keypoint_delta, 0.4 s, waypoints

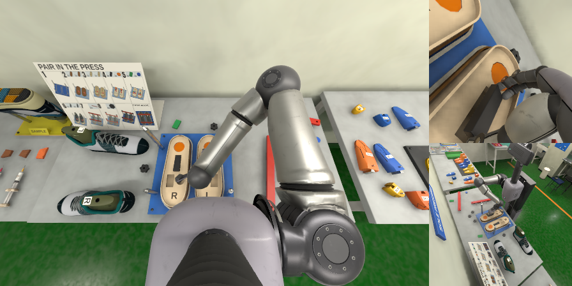R -23 583 178, 16 99 0, 3 -1 100, 64, tips 13 1 105, 20 79 105, 5 76 105, -9 36 47. Base. Head 0 66. Camera 1442, 0 91 41, 100 0 0

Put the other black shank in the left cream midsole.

R501508499499500516498500486t500512501i499492500m500498501r500500500 B500500500 E500500
